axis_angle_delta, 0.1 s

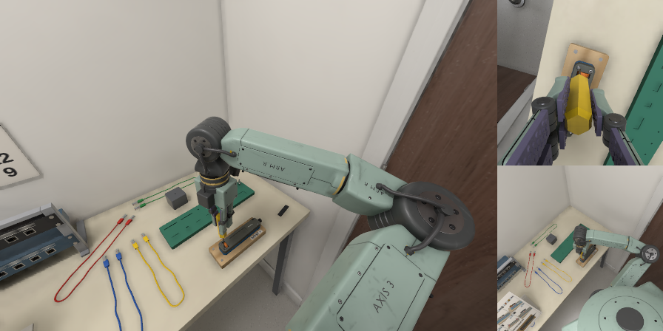R 566 -51 167, 0 0 -100, 75 66 0, 20. Base. Camera 241 -27 567, 79 -25 -57, -30 -95 0

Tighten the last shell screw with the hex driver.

position: 0.1 0.1 0.1; rotation: 0.00 0.00 1.00 27.6; gripper: 0.0
